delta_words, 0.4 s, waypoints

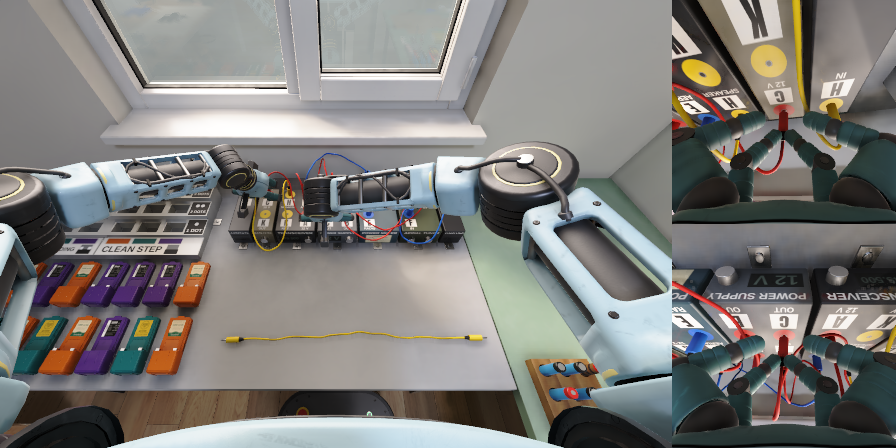R -23 544 446, 2 84 54, -100 2 0, 32, tips 19 -24 109, 19 25 109, -19 7 131, -19 -11 132. L -205 540 521, 7 86 51, -98 -3 17, 32, tips 19 24 109, 19 -24 109, -19 -10 133, -19 8 134. Base. Head 0 53. Camera 636, 0 80 60, 100 0 0

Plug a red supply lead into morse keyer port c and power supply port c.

R left 2 down 22 near 2 tipnear 1 tipright 1 close 1t500500500i500499500m500493497r499507498 L left 3 down 21 near 1 tipnear 1 tipright 2 open 1i500500500m500509497r500491497
